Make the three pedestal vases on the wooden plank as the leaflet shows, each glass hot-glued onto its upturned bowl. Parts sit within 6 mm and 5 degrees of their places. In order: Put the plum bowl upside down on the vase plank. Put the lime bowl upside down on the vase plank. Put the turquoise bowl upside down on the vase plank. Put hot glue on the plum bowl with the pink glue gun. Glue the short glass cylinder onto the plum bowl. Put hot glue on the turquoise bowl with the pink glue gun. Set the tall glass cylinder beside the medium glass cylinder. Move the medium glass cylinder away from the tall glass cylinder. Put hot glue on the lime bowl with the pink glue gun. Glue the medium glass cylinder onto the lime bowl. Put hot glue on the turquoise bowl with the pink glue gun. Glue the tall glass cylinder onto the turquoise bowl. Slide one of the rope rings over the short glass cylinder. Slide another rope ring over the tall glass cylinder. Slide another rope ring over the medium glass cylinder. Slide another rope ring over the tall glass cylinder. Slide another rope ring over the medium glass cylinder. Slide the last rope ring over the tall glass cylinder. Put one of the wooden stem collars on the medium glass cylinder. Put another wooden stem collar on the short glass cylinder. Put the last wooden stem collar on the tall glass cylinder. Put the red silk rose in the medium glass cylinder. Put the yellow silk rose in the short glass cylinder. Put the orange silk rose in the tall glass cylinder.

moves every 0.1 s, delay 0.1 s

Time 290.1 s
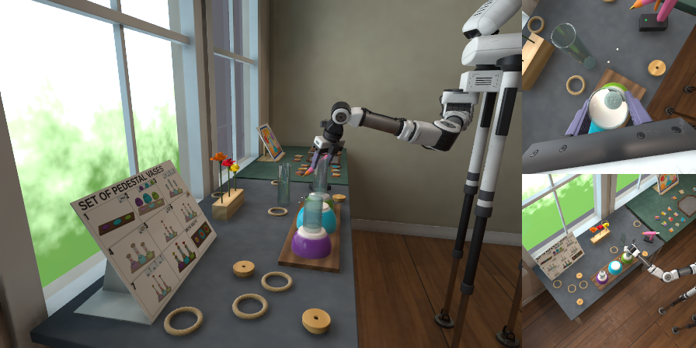C515 R556569545480591538589500546055e656534520

R500503500
hold
hold
hold
R500503500
hold
R500504500
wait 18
R499504500
hold
hold
hold
hold
hold
hold
hold
hold
R499503500
R499502500
hold
R500501500
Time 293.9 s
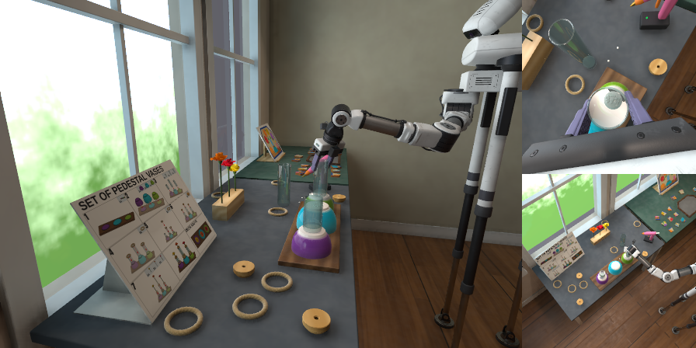C515 R556571545480590538589500546055e656535520

hold
hold
hold
R499500500
hold
hold
R500500500
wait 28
R500499500
hold
R500497500
R500496500
R501494500
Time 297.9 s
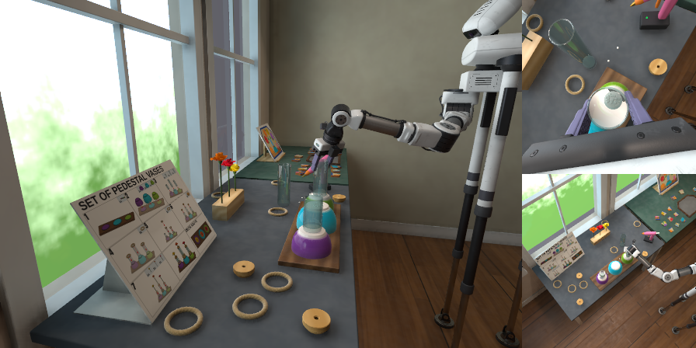C515 R556571545480591538589500546055e656535520

R501494500
R501495500
R501497501
hold
hold
